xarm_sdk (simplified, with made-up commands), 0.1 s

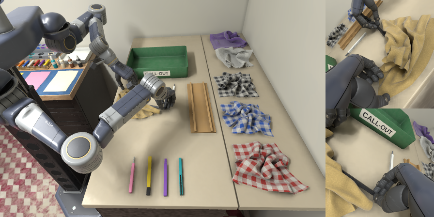R 533 17 18, 0 0 -100, 26 97 0, 0, tips 15 42 123, 20 55 125, 4 56 125, -13 51 122, -28 53 109. L 348 154 18, -1 0 -100, -94 35 1, 34, tips 15 -23 124, 21 -72 125, 4 -72 125, -12 -71 122, -28 -73 109. Base. Camera 602 -637 641, -7 71 -70, 100 4 -7
right.set_servo_cartesian([533.1, 16.8, 18.0, 179.8, -0.1, 165.0])
right.set_gripper_position(0)
right.move_thumb(15.1, 41.9, 122.9)
right.move_index(20.4, 55.1, 124.7)
right.move_middle(4.4, 55.8, 124.8)
right.move_ring(-12.6, 51.3, 121.5)
right.move_little(-27.6, 52.9, 109.1)
left.set_servo_cartesian([348.1, 153.8, 17.8, 179.3, -0.3, -110.5])
left.set_gripper_position(300)
left.move_thumb(15.2, -22.8, 124.4)
left.move_index(20.9, -71.5, 125.5)
left.move_middle(4.1, -71.7, 125.1)
left.move_ring(-12.3, -71.4, 121.6)
left.move_little(-27.7, -73.3, 108.9)
base.move(0.0, 0.0, 0.0)

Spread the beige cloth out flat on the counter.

right.set_servo_cartesian([533.0, 15.8, 12.7, 180.2, -0.2, 165.0])
right.move_thumb(15.3, 44.3, 122.8)
right.move_index(21.1, 54.1, 123.8)
right.move_middle(4.4, 53.9, 124.1)
right.move_ring(-12.6, 51.6, 121.6)
right.move_little(-27.5, 52.8, 109.1)
left.set_servo_cartesian([348.1, 154.3, 16.3, 179.3, -0.3, -110.5])
left.set_gripper_position(298)
left.move_thumb(15.1, -23.4, 124.4)
left.move_index(21.4, -71.1, 125.7)
left.move_middle(4.1, -71.8, 125.0)
left.move_ring(-12.3, -71.5, 121.5)
left.move_little(-27.6, -73.5, 108.9)
